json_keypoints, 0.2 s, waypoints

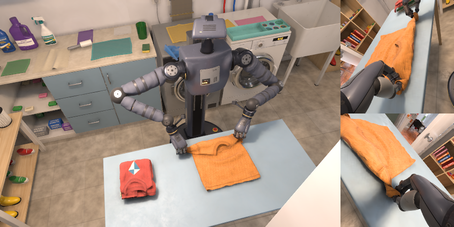R 380 -262 24, 0 0 -100, 93 37 0, 0, tips 18 47 121, 22 61 126, 4 57 124, -12 54 122, -28 57 109. L 379 104 27, 0 0 -100, -65 76 0, 0, tips 16 -45 121, 21 -60 126, 4 -57 125, -13 -52 122, -28 -54 109. Base. Camera 1121 -456 1237, -65 13 -75, 26 96 -6
{"right": {"points": [380.5, -261.4, 144.4, 371.1, -265.4, 24.4, 389.6, -257.9, 24.4], "thumb": [17.5, 47.4, 121.1], "index": [21.8, 61.5, 125.8], "middle": [4.0, 56.7, 124.0], "ring": [-12.5, 54.3, 121.7], "little": [-27.8, 56.7, 109.3]}, "left": {"points": [378.8, 103.6, 146.9, 372.3, 111.3, 26.9, 385.2, 96.1, 26.9], "thumb": [16.3, -45.1, 121.5], "index": [21.0, -59.6, 125.8], "middle": [4.1, -56.6, 125.1], "ring": [-12.7, -51.6, 121.8], "little": [-27.7, -54.1, 109.4]}, "base": [0.0, 0.0, 0.000]}

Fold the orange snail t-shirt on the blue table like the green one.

{"right": {"points": [379.8, -262.7, 144.2, 370.4, -266.7, 24.2, 389.0, -259.2, 24.2], "thumb": [16.5, 54.4, 118.1], "index": [20.8, 49.5, 121.8], "middle": [4.6, 54.1, 122.9], "ring": [-12.5, 54.9, 121.7], "little": [-27.8, 57.7, 109.3]}, "left": {"points": [378.1, 104.1, 146.8, 371.5, 111.7, 26.8, 384.4, 96.5, 26.8], "thumb": [16.3, -51.1, 119.5], "index": [20.0, -49.6, 122.8], "middle": [4.1, -52.5, 124.0], "ring": [-12.7, -53.6, 121.8], "little": [-27.7, -54.4, 109.4]}}
